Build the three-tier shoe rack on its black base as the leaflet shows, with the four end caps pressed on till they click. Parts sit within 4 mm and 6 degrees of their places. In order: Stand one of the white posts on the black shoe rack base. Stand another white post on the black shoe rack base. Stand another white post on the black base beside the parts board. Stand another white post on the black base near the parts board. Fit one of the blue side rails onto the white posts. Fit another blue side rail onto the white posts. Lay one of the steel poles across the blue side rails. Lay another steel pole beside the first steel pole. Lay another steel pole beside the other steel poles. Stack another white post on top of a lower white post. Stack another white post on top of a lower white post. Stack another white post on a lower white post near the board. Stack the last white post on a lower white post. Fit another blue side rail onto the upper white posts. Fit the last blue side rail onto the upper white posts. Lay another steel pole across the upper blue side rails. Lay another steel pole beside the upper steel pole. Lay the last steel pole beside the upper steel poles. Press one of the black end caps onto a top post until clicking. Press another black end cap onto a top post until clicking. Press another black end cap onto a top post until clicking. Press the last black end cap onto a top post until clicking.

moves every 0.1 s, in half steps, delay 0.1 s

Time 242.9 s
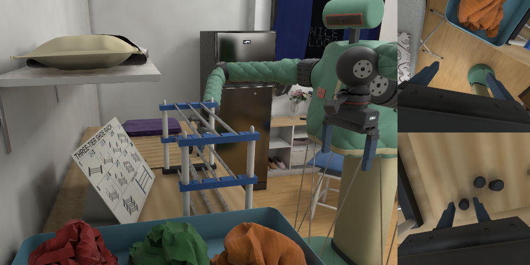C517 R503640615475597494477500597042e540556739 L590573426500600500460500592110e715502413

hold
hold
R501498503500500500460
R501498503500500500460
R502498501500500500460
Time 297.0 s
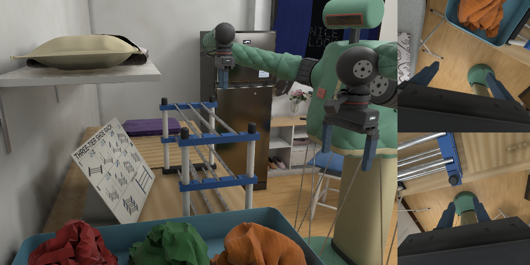C517 R531555588499600500477500597042e526519713 L590573426500600500460500592110e716502413

R565478542e520490528
R547484530
R530490520
R515494510
hold
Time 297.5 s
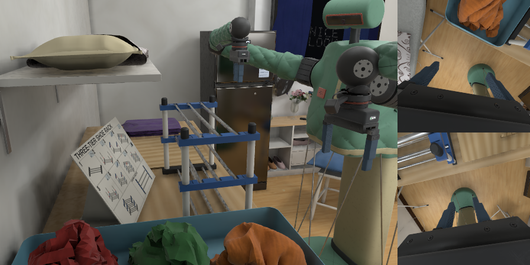C517 R546550598499600499477500597042e532516721 L590573426500600500460500592110e715502413

hold
hold
hold
hold
hold
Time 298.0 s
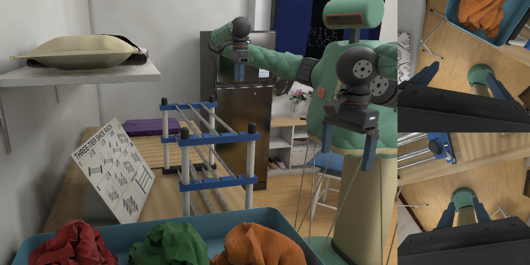C517 R546550598499600499477500597042e532516721 L590573426500600500460500592110e715502413

R501498503
hold
hold
hold
hold
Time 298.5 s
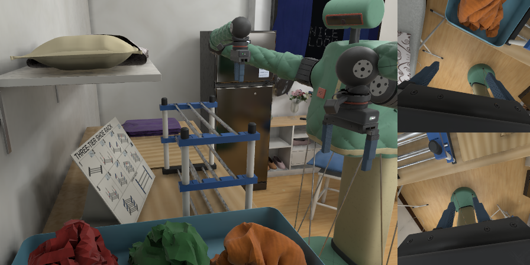C517 R546550598499600499477500597042e532516721 L590573426500600500460500592110e715502413

done
